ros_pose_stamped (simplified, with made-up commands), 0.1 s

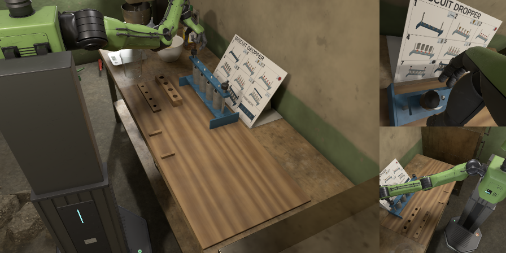R 448 -621 254, -3 15 -99, -55 -83 -11, 59, tips 15 10 124, 24 84 126, 6 84 125, -10 40 66. Base. Camera -906 -228 969, 72 -20 -66, -26 -96 0
pose: {position: {x: 0.4482, y: -0.6214, z: 0.2538}, orientation: {x: -0.956, y: 0.284, z: 0.036, w: 0.070}}
gripper: {position: 0.0593}
thumb: {thumb_x: 0.0149, thumb_y: 0.0098, thumb_z: 0.1245}
index: {index_x: 0.0236, index_y: 0.0841, index_z: 0.1256}
middle: {middle_x: 0.0060, middle_y: 0.0842, middle_z: 0.1252}
ring: {ring_x: -0.0099, ring_y: 0.0404, ring_z: 0.0657}
base: {forward: 0.0000, left: 0.0000, turn_left: 0.000}

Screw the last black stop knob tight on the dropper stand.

pose: {position: {x: 0.4450, y: -0.6179, z: 0.2696}, orientation: {x: -0.978, y: 0.184, z: 0.074, w: 0.063}}
gripper: {position: 0.0603}
thumb: {thumb_x: 0.0150, thumb_y: 0.0091, thumb_z: 0.1245}
index: {index_x: 0.0236, index_y: 0.0846, index_z: 0.1256}
middle: {middle_x: 0.0059, middle_y: 0.0847, middle_z: 0.1252}
ring: {ring_x: -0.0099, ring_y: 0.0404, ring_z: 0.0656}
